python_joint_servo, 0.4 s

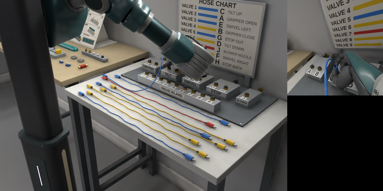R joints 25 47 -50 85 38 -9 74, 601 -155 65, 29 73 -62, 95 -30 9, 0, tips 21 37 105, 19 58 108, 6 45 63, -10 43 56, -21 42 50. Torso joints 837. Base. Camera -656 -643 600, 79 39 -46, 43 -90 -2
arm.servo_j([0.428, 0.824, -0.877, 1.490, 0.665, -0.160, 1.290])
arm.gripper.move(0.000)
arm.move_thumb(0.021, 0.037, 0.105)
arm.move_index(0.019, 0.058, 0.108)
arm.move_middle(0.006, 0.045, 0.063)
arm.move_ring(-0.010, 0.043, 0.056)
arm.move_little(-0.021, 0.042, 0.050)
torso.move(0.837)
base.move(0.000, 0.000, 0.000)

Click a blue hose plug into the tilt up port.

arm.servo_j([0.407, 0.829, -0.858, 1.509, 0.668, -0.170, 1.301])
arm.gripper.move(0.002)
arm.move_thumb(0.021, 0.035, 0.105)
arm.move_index(0.019, 0.060, 0.108)
arm.move_ring(-0.010, 0.044, 0.055)
arm.move_little(-0.021, 0.042, 0.051)
